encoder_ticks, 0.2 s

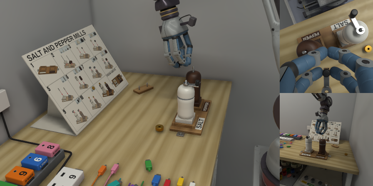R joints 36 20 103 -6 75 -103, 643 -280 1039, -29 9 -95, 34 94 -1, 0, tips 19 -4 147, 18 8 147, -18 12 147, -18 -13 147. Torso joints 381. Base. Camera 435 616 1376, 34 -83 -44, -93 -36 -6
2453,2274,3215,1983,2897,872,0,19,-4,147,18,8,147,-18,12,147,-18,-13,147,381,0,0,2048

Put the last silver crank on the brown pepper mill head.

2463,2244,3237,1887,2925,734,1,19,-1,145,18,4,145,-18,7,145,-18,-7,145,381,0,0,2048
